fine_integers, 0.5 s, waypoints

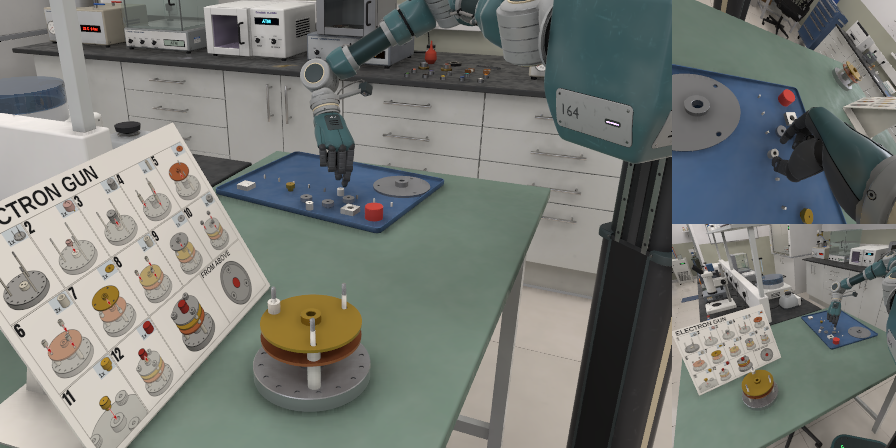R 217 -536 45, 0 -1 -100, 14 99 -1, 12, tips 15 28 124, 15 66 126, 6 43 73, -10 40 66, -22 39 59. Base. Camera 805 635 523, -40 -82 -41, -90 44 -1
21670,-53598,4525,2203,31288,-94,1204,1485,2771,12401,1529,6645,12560,597,4305,7342,-974,4002,6587,-2157,3932,5933,0,0,0

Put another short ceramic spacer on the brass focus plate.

21776,-53641,2280,2202,31286,-93,1231,1497,2764,12403,1513,6579,12550,584,4321,7370,-978,4020,6575,-2111,3856,5873,10,6,-1
